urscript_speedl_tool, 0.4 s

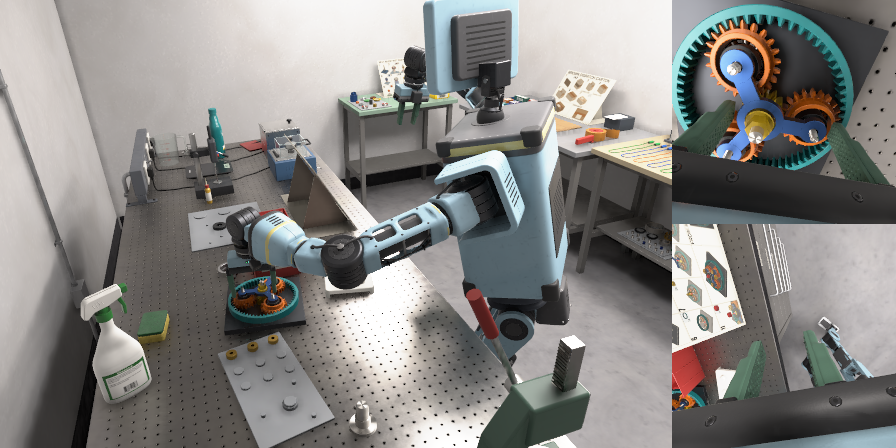R 217 468 1651, -16 98 10, 94 12 32, 41. L -267 769 1116, -1 100 1, -99 -1 -15, 99. Base. Camera 833, -2 46 89, 100 5 0

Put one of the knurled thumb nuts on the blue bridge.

speedl(in_tool([0.000, 0.000, 0.000, 0.00, 0.00, 0.00]), a=5) # right
rq_move(159) # right
speedl(in_tool([0.000, 0.000, -0.031, 0.00, 0.00, 0.00]), a=5) # left
rq_move(26) # left
set_base([0.000, 0.000, 0.000])
